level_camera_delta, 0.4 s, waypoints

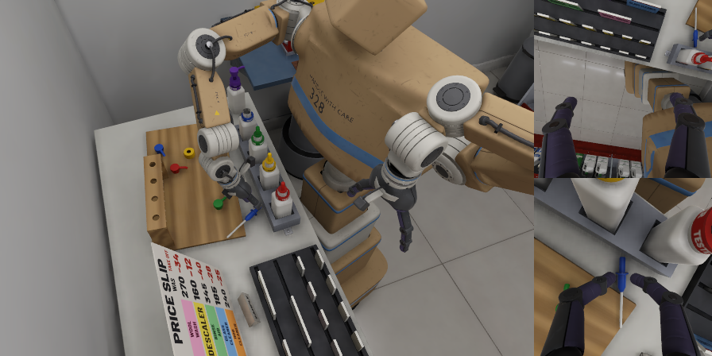R -46 958 571, 32 94 10, 72 -17 -67, 19, tips 0 -18 146, 0 18 146. L 220 670 363, 0 100 0, -57 0 82, 126, tips 0 75 146, 0 -74 147. Base. Camera 1876, 0 83 56, 100 0 0

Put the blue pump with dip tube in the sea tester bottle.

R504522501499499502501t500500500i500500500 L499500501500500500500 B500500500
